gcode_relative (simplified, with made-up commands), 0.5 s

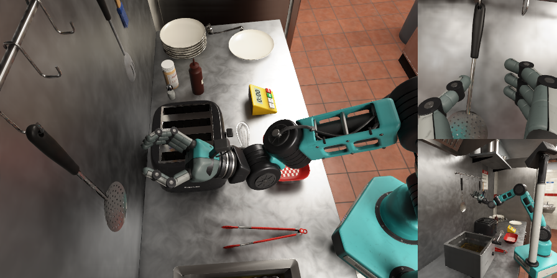R 501 453 1356, 59 67 45, 68 -72 18, 41, tips 0 -28 122, 19 27 123, 0 27 123, -19 26 123. Camera 240 542 1792, 40 -35 -85, -74 -67 -7

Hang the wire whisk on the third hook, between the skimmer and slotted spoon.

G91 G1 X-17.9 Y-62.4 Z-56.9 A-20.6 B4.0 C0.8 S40.4
